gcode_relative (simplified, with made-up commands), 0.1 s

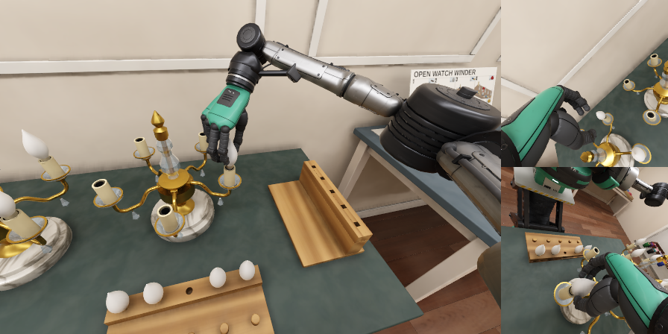R 515 -75 250, 1 3 -100, -70 71 1, 33, tips 15 23 124, 24 71 125, 6 70 125, -10 40 66, -21 39 60. L 536 329 462, -1 -1 -100, -98 20 1, 35, tips 15 -22 125, 23 -72 126, 7 -72 125, -10 -40 66, -22 -39 59. Base. Head -14 32. Camera 154 -22 519, 73 -21 -65, -24 -97 4

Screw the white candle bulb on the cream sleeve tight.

T1 G91 G1 X0.2 Y0.1 Z-0.3 A-0.2 B0.0 C-1.5 S26.6
T1 M100 (index) 0.0 -1.7 0.0
T2 G91 G1 X0.0 Y0.0 Z0.0 A0.0 B0.0 C0.0 S34.4
